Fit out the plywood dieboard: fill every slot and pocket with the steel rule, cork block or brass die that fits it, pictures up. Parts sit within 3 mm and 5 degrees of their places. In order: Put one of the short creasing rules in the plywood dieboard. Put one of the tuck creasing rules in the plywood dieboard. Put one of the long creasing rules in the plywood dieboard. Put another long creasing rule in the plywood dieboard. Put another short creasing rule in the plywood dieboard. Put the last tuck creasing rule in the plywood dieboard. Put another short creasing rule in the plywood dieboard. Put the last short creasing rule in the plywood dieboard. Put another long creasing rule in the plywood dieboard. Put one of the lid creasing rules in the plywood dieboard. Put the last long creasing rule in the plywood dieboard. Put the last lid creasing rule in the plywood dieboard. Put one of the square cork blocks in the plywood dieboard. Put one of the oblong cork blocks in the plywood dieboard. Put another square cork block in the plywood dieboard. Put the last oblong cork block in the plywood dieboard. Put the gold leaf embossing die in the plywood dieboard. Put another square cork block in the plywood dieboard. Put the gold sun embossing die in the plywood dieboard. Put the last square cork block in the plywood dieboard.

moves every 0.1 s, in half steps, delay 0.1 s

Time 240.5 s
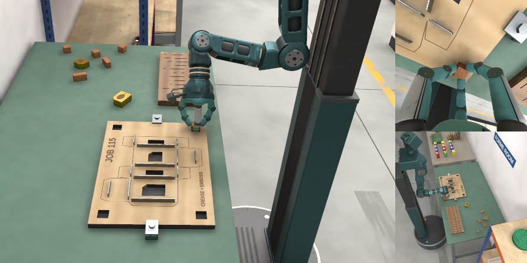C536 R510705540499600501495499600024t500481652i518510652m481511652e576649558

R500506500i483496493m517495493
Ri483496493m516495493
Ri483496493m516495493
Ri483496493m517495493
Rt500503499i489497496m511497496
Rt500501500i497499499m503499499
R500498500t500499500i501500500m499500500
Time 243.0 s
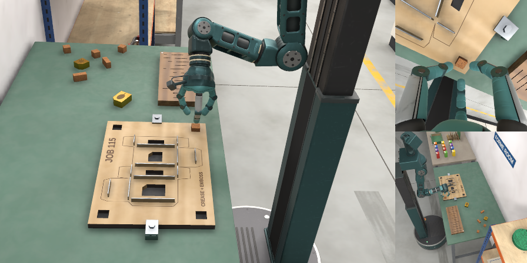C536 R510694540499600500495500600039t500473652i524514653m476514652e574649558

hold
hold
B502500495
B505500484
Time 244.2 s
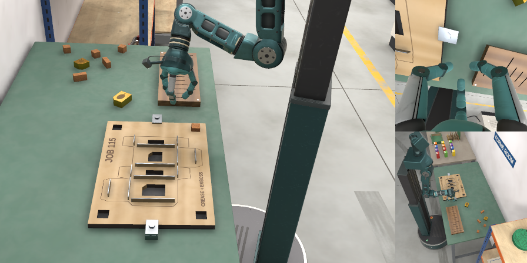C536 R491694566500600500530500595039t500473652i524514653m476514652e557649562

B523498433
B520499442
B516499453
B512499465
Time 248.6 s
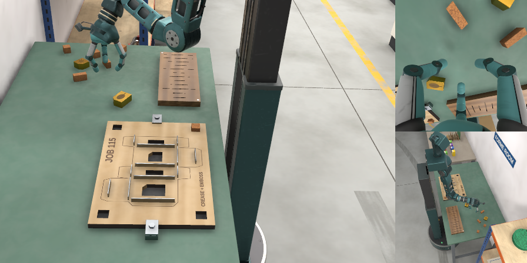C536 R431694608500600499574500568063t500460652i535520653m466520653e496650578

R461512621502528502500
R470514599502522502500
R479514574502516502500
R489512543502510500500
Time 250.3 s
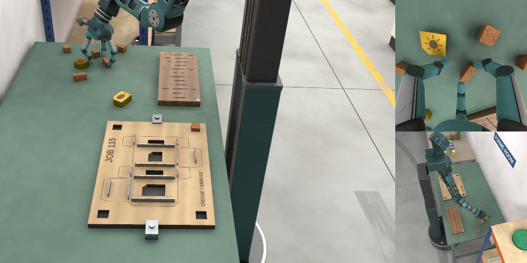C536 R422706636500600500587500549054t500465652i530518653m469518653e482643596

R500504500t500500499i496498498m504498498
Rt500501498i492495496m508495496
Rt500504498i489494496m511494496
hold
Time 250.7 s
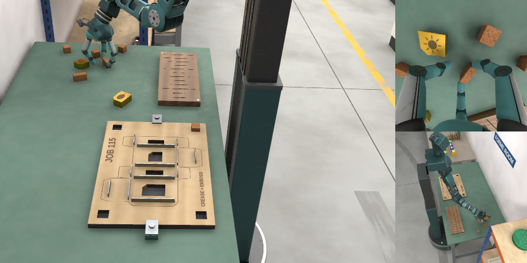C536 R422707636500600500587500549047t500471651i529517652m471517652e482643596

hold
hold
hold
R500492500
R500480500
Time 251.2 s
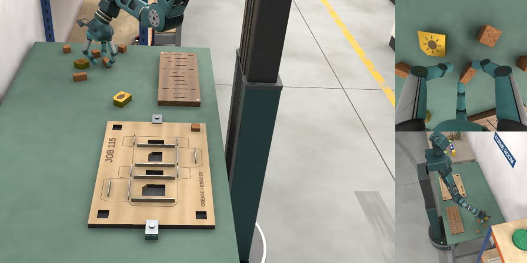C536 R422706636500600500587500549046t500473650i529517652m471517652e482643596

R500464500
R500454498
R500456492
R498466482500498498500
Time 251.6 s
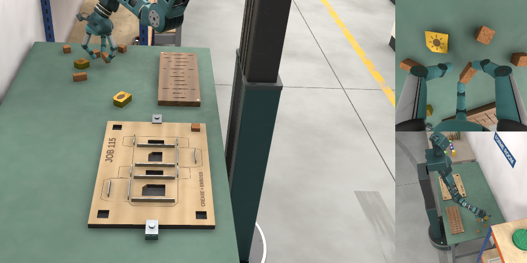C536 R422700636499600500587500549046t500473650i529517652m471517652e482643596

R494476456500494498500
R492484426500492500500
R496490397500488500500
R500496377500484500500
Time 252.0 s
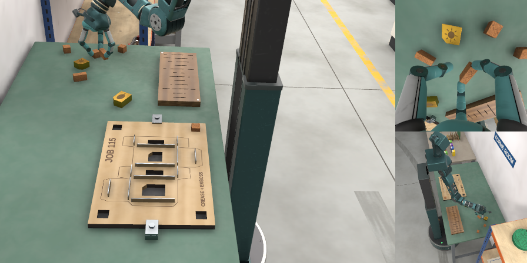C536 R421694625500600500585500553046t500473650i529517652m471517652e485646588

R506498370498482500500
R514500368498480500500
R523500370498478500500
R529500373498478500500
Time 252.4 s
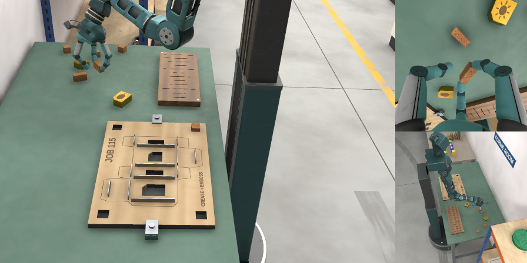C536 R423693600500600501578500563046t500473650i529517652m471517652e492649578

R538500373498476500500
R546502375500474500500
R553502380500472500500
R558500383498470500500
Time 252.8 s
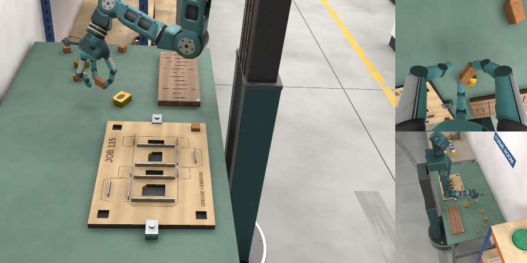C536 R432694570500600501564499577046t500473650i529517652m471517652e508651570

R567500387498466498500
R572500392498464498500
R578500397498464498500
R583502402498464500500
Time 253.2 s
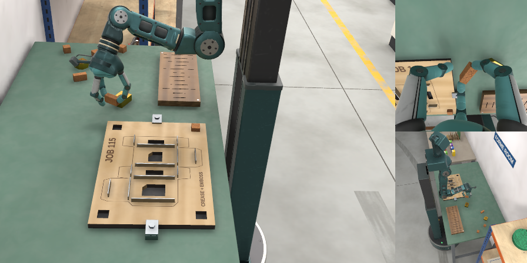C536 R447693547500600501543499591046t500473650i529517652m471517652e519650573

R588504409498462500500
R592504414498460498500
R592506424498462498500
R588510434498464498500
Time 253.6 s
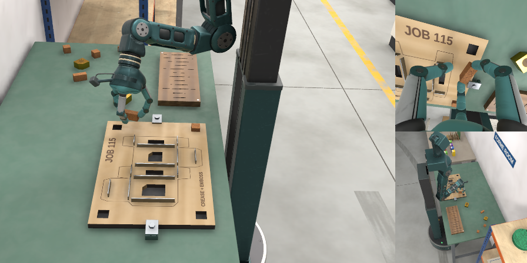C536 R463694530499600501519499598046t500473650i529517652m471517652e523648580

R575512449498470498500
R557510463498478498500
R534508478498488498500
R518506490500494498500
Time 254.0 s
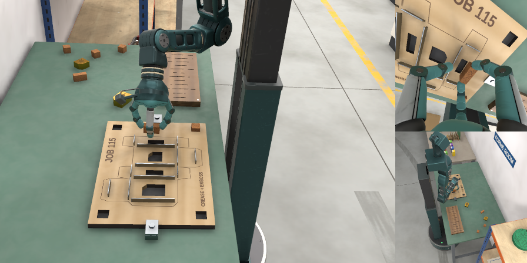C536 R479696519499600500497500600046t500473650i529517652m471517652e520648588

hold
hold
R498500498
hold
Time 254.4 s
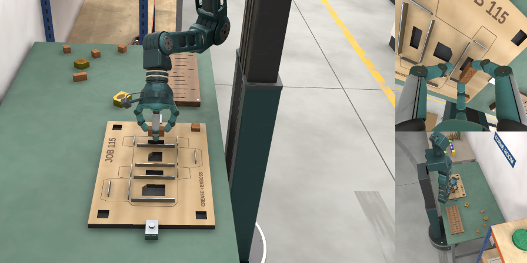C536 R482696518500600500495500600046t500473650i529517652m471517652e519648588

hold
R500500500
R500502500
R500512500500500498500
R500522500501500496500
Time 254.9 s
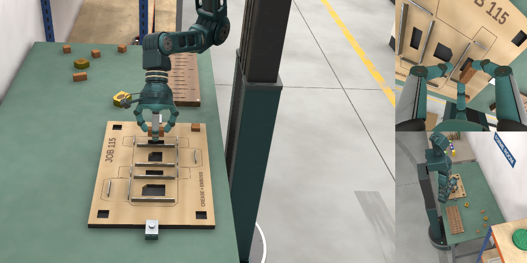C536 R482698517500600500495500600046t500473650i529517652m471517652e519648588

R500526500
R500524500
R500522502
R500520502
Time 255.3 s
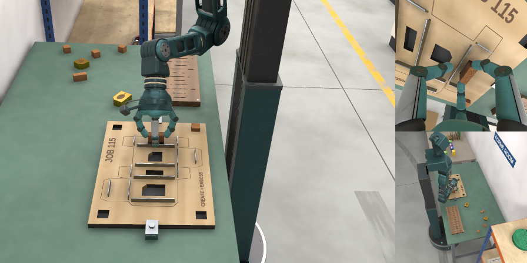C536 R482702517502600501495499600046t500473650i529517652m471517652e519648588

R500516500
R500514500
R500510500
hold
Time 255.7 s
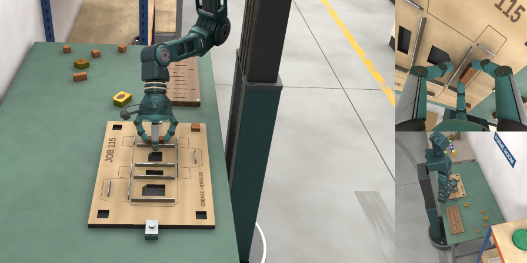C536 R482706517502600501495499600046t500473650i529517652m471517652e519648588

hold
hold
R500500500
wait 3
Rt500498501i493496498m507496498
R500498500t500493501i499499499m501499499
Rt500489502i504502500m496502500
Ri505503500m495503500
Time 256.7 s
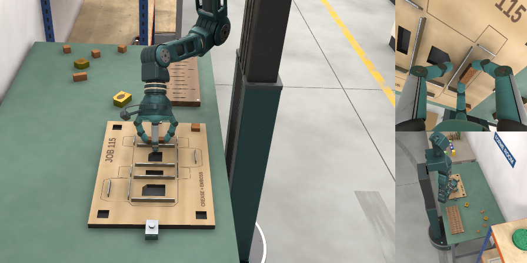C536 R482706518502600501495499600050t500469651i530517652m470517652e519648588

Rt500494501
hold
hold
R500498500
R500490500
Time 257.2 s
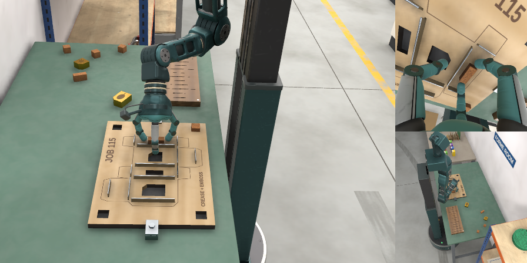C536 R482705518502600501495499600062t500461652i534520652m466520652e519648588

R500480500
R500468500498500502500
R500458500t500501500i499500500m501500500
R497460503498502502500t500507500i494497500m506497500
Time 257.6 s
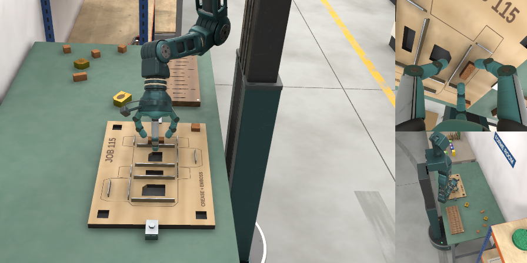C536 R482700518501600500495500600062t500461652i534520652m466520652e519648588

R489470506500506502500
R467480517500516500500t500503499i496497499
R439486530500526500500t500501500i500500501m500500501
R414492548500538500500t500504500i497498500m503498500
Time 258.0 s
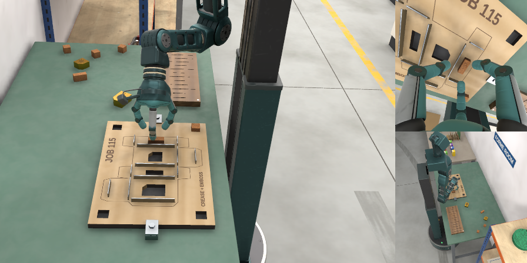C536 R477694520500600499503501600050t500467652i529517652m471517652e521648586

R399496561500546500500t500504501i497498501
R394500577502550502500i496498500m504498500
R396500584502550502500t500503499i496498499m505497499
R400500594502550502500t500501500i499499500m500500501
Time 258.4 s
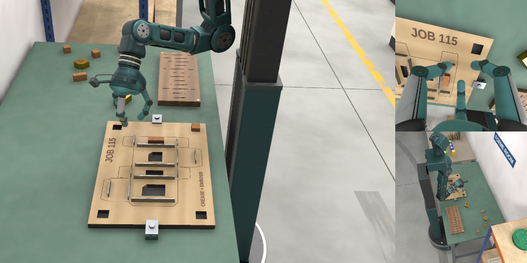C536 R456694534500600499535500594043t500471653i526515652m474515652e520649576

R403500599502548502500m501500500
R409500606502544502500
R414500613502542500500
R421502618502540500500
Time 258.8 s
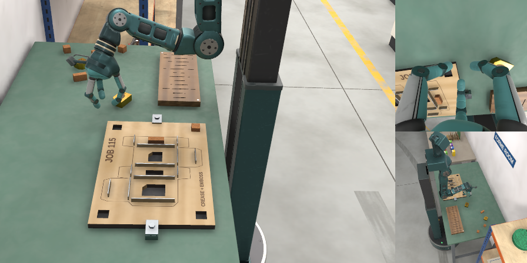C536 R436693555500600499565501576041t500471653i525515652m475514652e510651570

R427502623502538502500
R436500627502534502500
R442500629502532502500
R449500632502532502500
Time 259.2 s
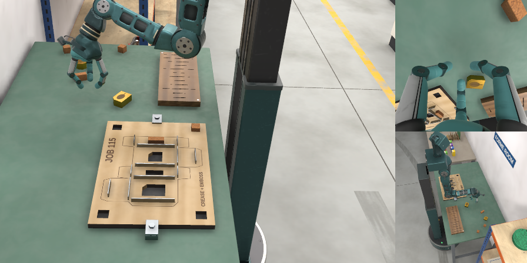C536 R421693581500600499582500557041t500471653i525515652m475514652e496650574

R456500635502530500500
R467500638502526500500
R475500639502526500500
R483502639502524502500
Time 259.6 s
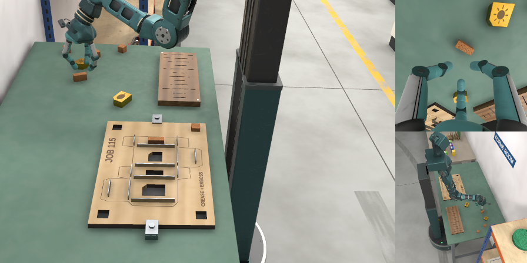C536 R413694610500600499593500538041t500471653i525515652m475514652e483646585

R490504639502522502500
R499510635502520502500
R506514628502520500500
R511516606502516500500
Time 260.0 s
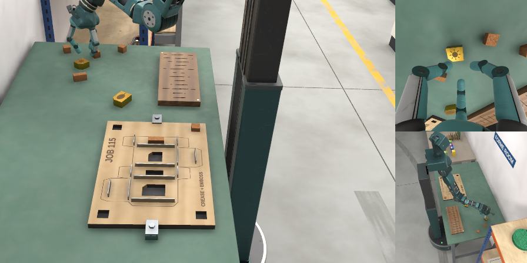C536 R411695639500600500597500522041t500471653i525515652m475514652e476640600

R511514579502512500500
R509512549
R503508524500504502500
R502504508
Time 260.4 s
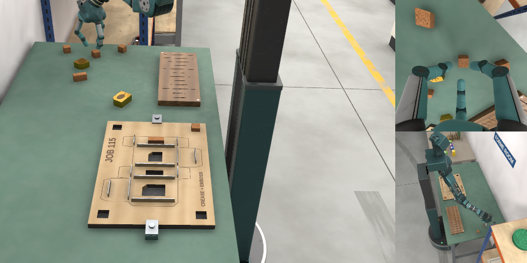C536 R413698654500600500599500515041t500471653i525515652m475514652e474635607

hold
R500500500502500500500
hold
hold
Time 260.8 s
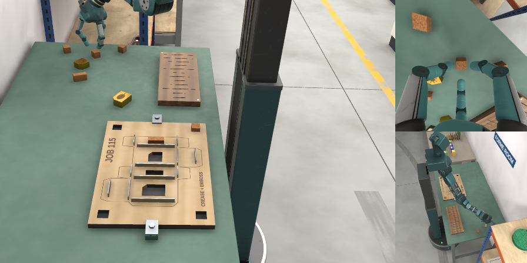C536 R413698655499600500599501514041t500471653i525515652m475514652e474635607

R500510500
R498522500500498500500
R498528500
R498530500t500502500i499499500m501499500
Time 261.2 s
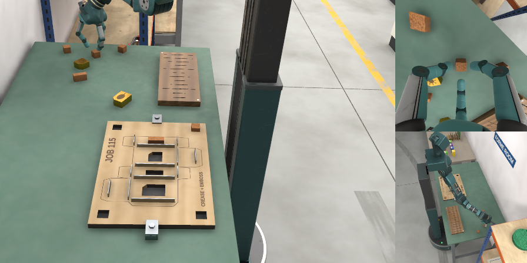C536 R413701655500600500599500515041t500471653i525515652m475514652e473635608

R500526500t500505500i496498500m504498500
R500518500t500505500
R500510500t500505500i496497500m504498500
Rt500505500i496497500m504498500
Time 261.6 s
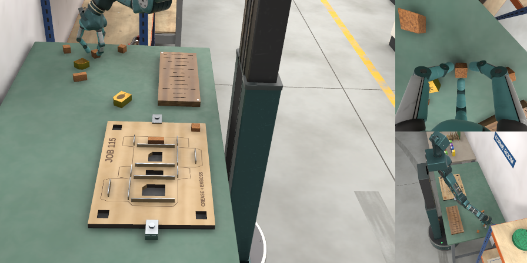C536 R413706655500600500599500515033t500476653i522513652m478513652e473634609

Rt500505500i496497500m504498500
Rt500500499i500500499m504498500
Rt500504498i495497498m504498498
Rt500508496i489494495m509495495
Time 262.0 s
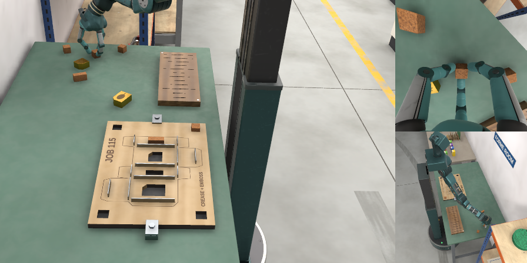C536 R413707655500600500599500515029t500478652i521512653m481511653e473634609

Rt500509497i488493495m509495495
Ri489494495
Rm507496497
R500492500
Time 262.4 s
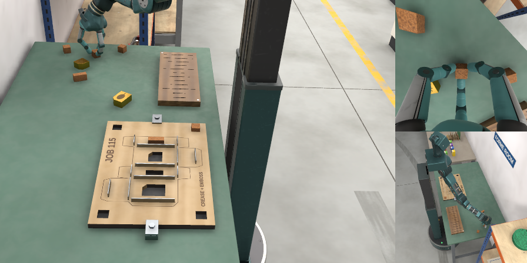C536 R413707655500600500599500515026t500479652i520512652m482511652e473634609

R502482500
R502468500
R500456498
R499454496
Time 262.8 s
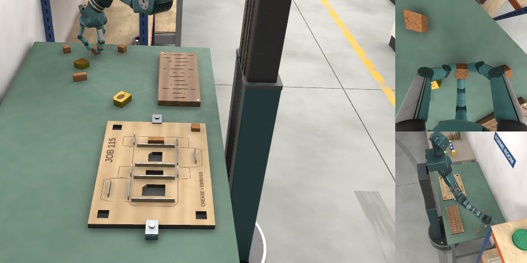C536 R413700655499600500599501515026t500479652i520512652m482511652e474635608

R502464489500498500500
R505474468500496498500
R508482443500496498500
R512488415500494500500
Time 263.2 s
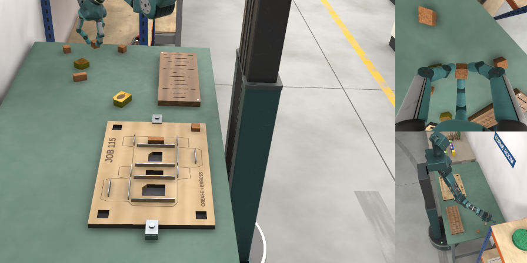C536 R414695651500600500599500517026t500479652i520512652m482511652e475637605

R518494394500490500500i489493495m508496496
R525498380498488500500t500509496i488492494m510495496
R528500377498486500500t500510496i486491494m511494495
R530502377500484500500t500511495i486491493m512494494
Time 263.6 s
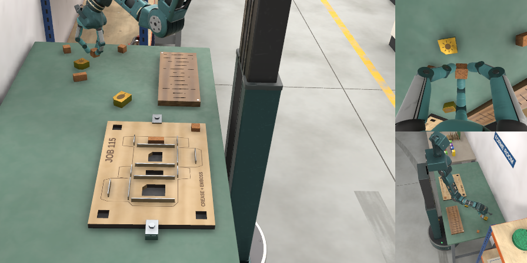C536 R418693628499600500597500524026t500480652i520512652m482511652e483645591

R530502375500482498500i486491493
R534500374498478498500i486491493m511494495
R536500375498476500500i486491493m511494495
R540500374498474500500
